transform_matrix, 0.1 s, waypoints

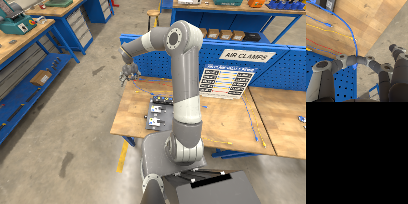R 658 194 225, 13 3 -99, -11 99 2, 0, tips 0 -12 158, 30 94 176, 0 6 161, -30 94 176. Base. Camera 7 144 895, 51 -10 -85, -19 -98 0
matrix: -0.985 -0.114 0.130 0.658 -0.111 0.993 0.032 0.194 -0.132 0.017 -0.991 0.225; gripper: 0.000; thumb: 0.000 -0.012 0.158; index: 0.030 0.094 0.176; middle: 0.000 0.006 0.161; ring: -0.030 0.094 0.176
base: 0.000 0.000 0.000

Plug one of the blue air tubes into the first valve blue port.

matrix: -0.954 0.252 0.164 0.671 0.264 0.963 0.055 0.214 -0.144 0.096 -0.985 0.256; thumb: 0.000 0.013 0.138; middle: 0.000 -0.032 0.125; ring: -0.030 0.094 0.177
